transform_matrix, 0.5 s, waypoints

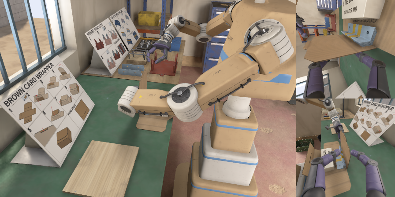R 429 -107 214, 28 86 -43, 95 -31 0, 25, tips 0 -21 146, 0 21 147. L 470 73 93, 8 -91 -40, -8 40 -91, 50, tips 0 34 146, 0 -33 147. Base. Camera 259 987 664, 15 -84 -52, -98 -19 2
right matrix: 0.127 0.952 0.280 0.429 0.407 -0.307 0.860 -0.107 0.905 0.004 -0.426 0.214; gripper: 0.025; thumb: 0.000 -0.021 0.146; index: 0.000 0.021 0.147
left matrix: -0.993 -0.084 0.079 0.470 -0.106 0.396 -0.912 0.073 0.045 -0.914 -0.402 0.093; gripper: 0.050; thumb: 0.000 0.034 0.146; index: 0.000 -0.033 0.147
base: 0.000 0.000 0.000

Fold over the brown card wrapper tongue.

right matrix: 0.142 0.947 0.286 0.450 0.402 -0.320 0.858 -0.059 0.904 -0.007 -0.427 0.204; gripper: 0.026
left matrix: -0.993 -0.091 0.080 0.470 -0.110 0.397 -0.911 0.073 0.051 -0.913 -0.404 0.094; gripper: 0.049; thumb: 0.000 0.033 0.146
